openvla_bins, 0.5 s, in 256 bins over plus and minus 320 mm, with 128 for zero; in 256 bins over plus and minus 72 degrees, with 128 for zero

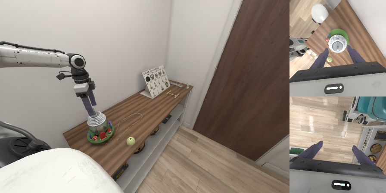R 378 240 17, 0 85 53, -76 -34 55, 128. L -298 67 553, 0 85 53, -28 -51 81, 80. Base. Head 40 32. Camera 588, 0 -85 -53

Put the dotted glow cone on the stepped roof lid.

128 128 128 128 128 128 255 163 128 119 128 128 128 154 128 128 128 128 128
